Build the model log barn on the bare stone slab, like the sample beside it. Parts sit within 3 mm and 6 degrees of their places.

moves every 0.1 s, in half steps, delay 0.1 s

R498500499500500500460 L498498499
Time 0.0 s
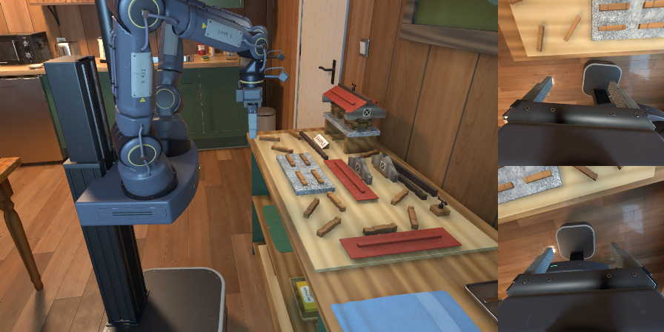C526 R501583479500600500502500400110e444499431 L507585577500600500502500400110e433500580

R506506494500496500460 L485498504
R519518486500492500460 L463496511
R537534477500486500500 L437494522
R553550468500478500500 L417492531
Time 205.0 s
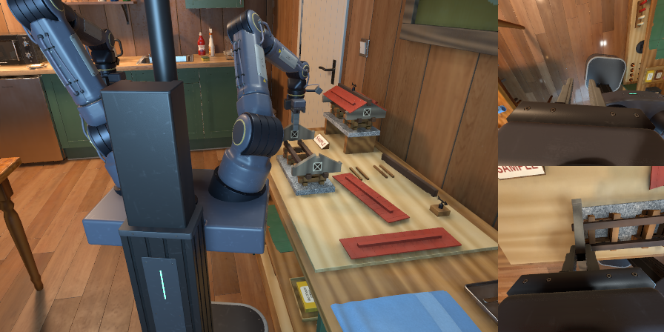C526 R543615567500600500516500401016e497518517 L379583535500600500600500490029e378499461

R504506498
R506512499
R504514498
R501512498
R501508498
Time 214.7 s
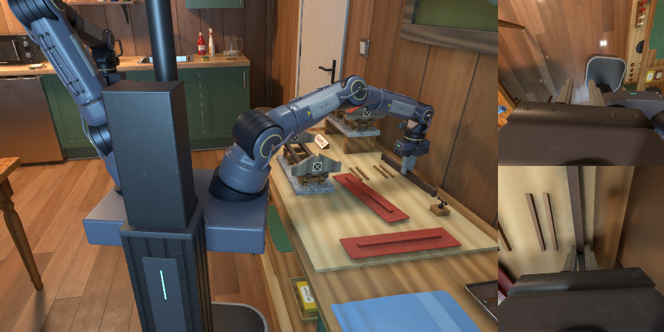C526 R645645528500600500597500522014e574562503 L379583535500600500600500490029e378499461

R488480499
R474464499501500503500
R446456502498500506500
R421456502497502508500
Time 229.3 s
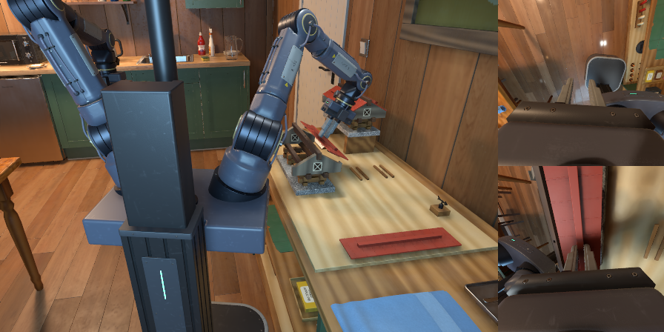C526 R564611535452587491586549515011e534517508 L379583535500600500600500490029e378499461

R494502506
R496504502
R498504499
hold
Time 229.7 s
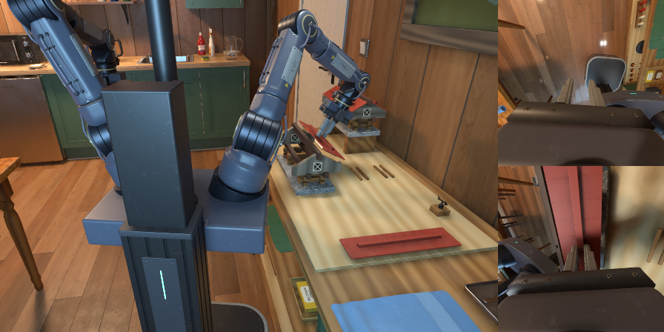C526 R563612536451587492586550514011e534518509 L379583535500600500600500490029e378499461

R499500497
hold
R499500497499500502500
hold
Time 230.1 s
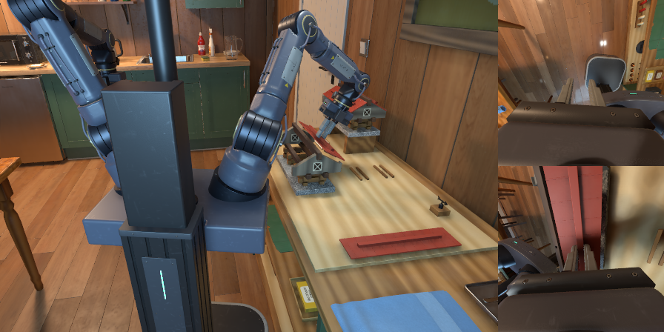C526 R563612536451587492585550514011e534518509 L379583535500600500600500490029e378499461

hold
hold
R494504498
R489512498
R488514497
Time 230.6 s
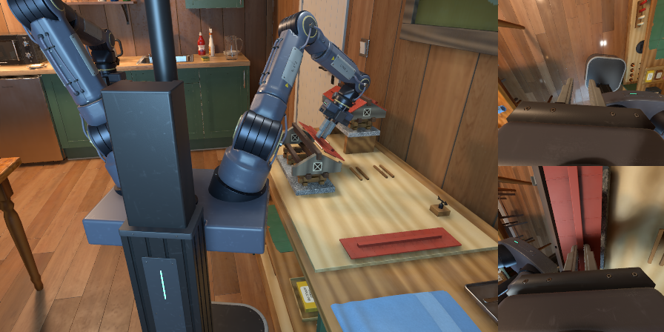C526 R562613536450586491585550514011e534518510 L379583535500600500600500490029e378499461

R491512496e493504507
R494508498
R497504498
hold
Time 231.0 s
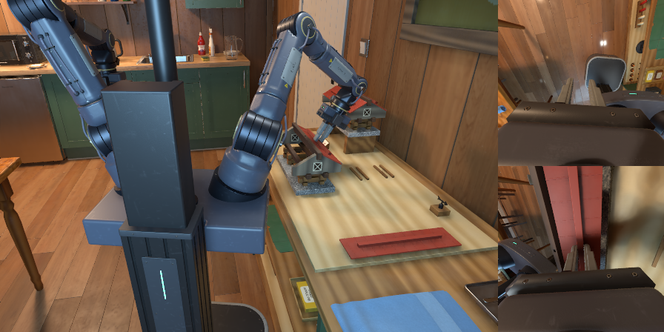C526 R560616536450586491585550514011e534519511 L379583535500600500600500490029e378499461

R498500496
hold
hold
R498500499500500500514
hold
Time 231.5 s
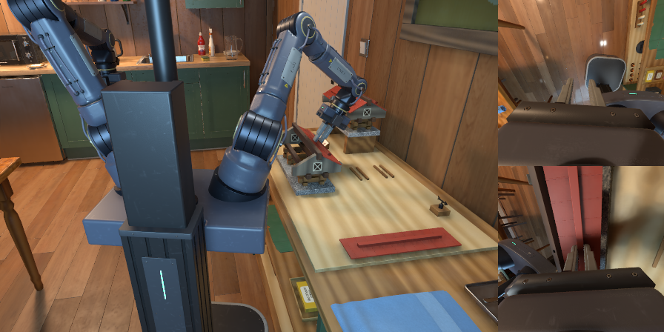C526 R560616536451587492585550514011e534519511 L379583535500600500600500490029e378499461

hold
hold
R501496498
R507482497
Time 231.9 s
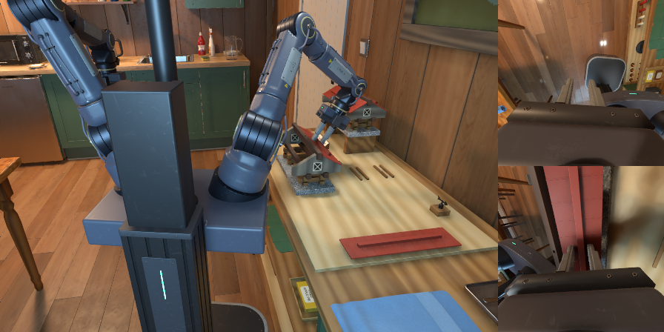C526 R560616536451587492585550514025e533519511 L379583535500600500600500490029e378499461

R513470499501500498500
R512464501501500491500
R509466501504500483500
R506474499504500476500
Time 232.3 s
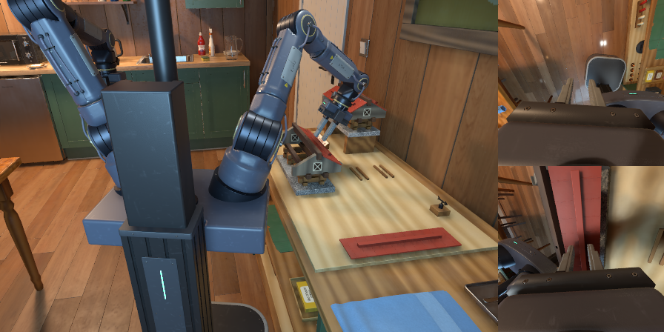C526 R562610536454589492587546514025e531515507 L379583535500600500600500490029e378499461

R506480499505500472500
R506484499506500470500e457468474
R507486500507500468500
R507488500505500467500
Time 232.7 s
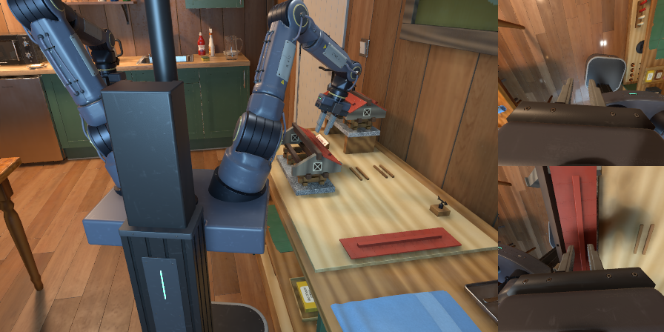C526 R564606536473596496595527516025e523508501 L379583535500600500600500490029e378499461

R507486500504500469500
R507488500503500473500
R506490499505500479500
R504494498502500487500
